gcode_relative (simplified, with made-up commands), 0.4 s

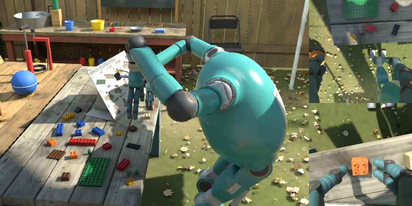R 440 -287 31, 0 4 -100, 3 100 4, 47, tips 0 -32 146, 12 31 147, -12 31 147. L 355 339 325, 0 0 -100, 0 -100 0, 126, tips 0 75 145, 12 -74 147, -12 -74 147. Base. Camera 58 1453 887, 18 -88 -43, -98 -20 0

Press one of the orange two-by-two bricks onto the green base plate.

T1 G91 G1 X-0.3 Y-0.5 Z-4.3 A0.0 B0.0 C0.0 S13.2
T1 M100 (thumb) 0.0 14.3 -3.9
T1 M100 (index) 0.0 -10.8 -2.4
T1 M100 (middle) 0.0 -10.8 -2.4
